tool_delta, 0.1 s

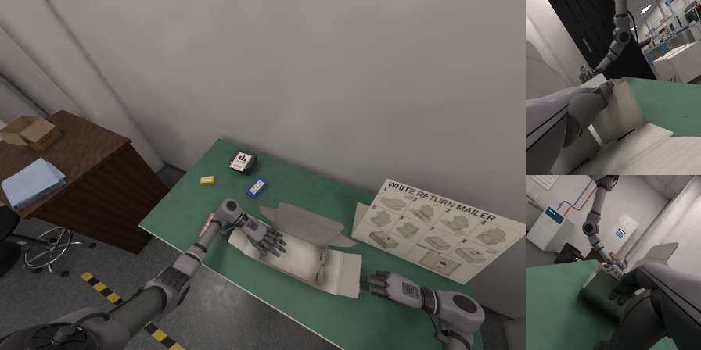R 368 726 34, -50 84 20, -78 -54 31, 59, tips 15 10 124, 24 84 125, 5 84 125, -11 40 66, -27 38 59. L 0 790 186, 35 88 -33, -78 47 41, 29, tips 54 -104 74, 30 -141 100, 5 -154 102, -20 -144 98, -44 -122 86. Base. Camera 1649, 0 81 58, 100 0 0

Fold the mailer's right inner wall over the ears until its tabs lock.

R501541514497500500499t500501500i500500500m500500500r500500499l500500500 L505506510499504497501t502501500i500499499m500501500r500500501l500500498 B500500500
